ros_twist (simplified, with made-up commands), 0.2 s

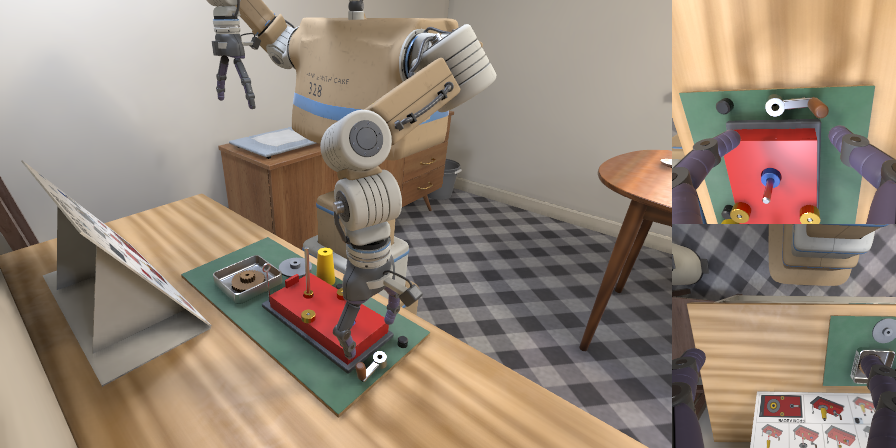R 288 -152 338, 0 0 -100, 0 100 0, 126, tips 0 -74 146, 0 74 147. L 443 459 84, -9 -1 -100, 100 1 -9, 74, tips 0 46 146, 0 -45 146. Base. Camera 801 765 522, -60 -65 -47, -73 68 0

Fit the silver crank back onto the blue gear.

right_twist: {linear: {x: 0.001, y: -0.002, z: 0.000}, angular: {x: 0.00, y: 0.00, z: 0.00}}
right_gripper: {position: 0.126}
right_thumb: {thumb_x: 0.000, thumb_y: 0.000, thumb_z: 0.000}
right_index: {index_x: 0.000, index_y: 0.000, index_z: 0.000}
left_twist: {linear: {x: 0.022, y: 0.041, z: -0.022}, angular: {x: -0.01, y: 0.00, z: 0.07}}
left_gripper: {position: 0.074}
left_thumb: {thumb_x: 0.000, thumb_y: 0.000, thumb_z: 0.000}
left_index: {index_x: 0.000, index_y: 0.000, index_z: 0.000}
cmd_vel: {linear: {x: 0.000, y: 0.000}, angular: {z: 0.00}}
